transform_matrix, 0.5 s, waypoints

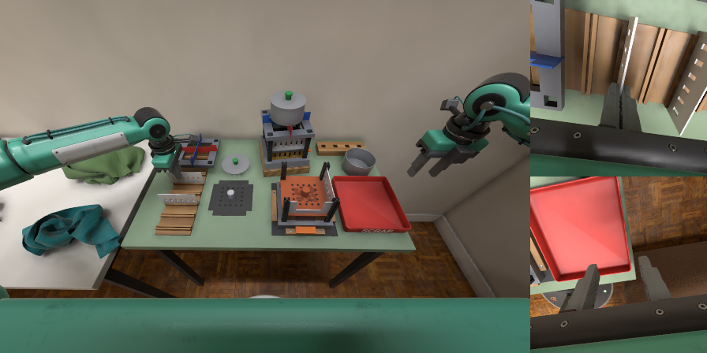R 472 -424 186, 1 0 -100, -1 -100 0, 48. L 569 301 60, 0 0 -100, -100 1 0, 1. Base. Head 0 50. Camera 131 -1 576, 64 0 -77, 0 -100 0
right matrix: 1.000 -0.011 0.007 0.472 -0.011 -1.000 0.002 -0.424 0.007 -0.002 -1.000 0.186; gripper: 0.048
left matrix: -0.014 -1.000 0.000 0.569 -1.000 0.014 0.002 0.301 -0.002 0.000 -1.000 0.060; gripper: 0.001
base: 0.000 0.000 0.000
head: -0.001 0.874

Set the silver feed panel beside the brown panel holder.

right matrix: 1.000 -0.010 0.012 0.472 -0.010 -1.000 0.000 -0.425 0.012 0.000 -1.000 0.186
left matrix: -0.014 -1.000 0.001 0.569 -1.000 0.014 0.008 0.301 -0.008 -0.001 -1.000 0.055; gripper: 0.026
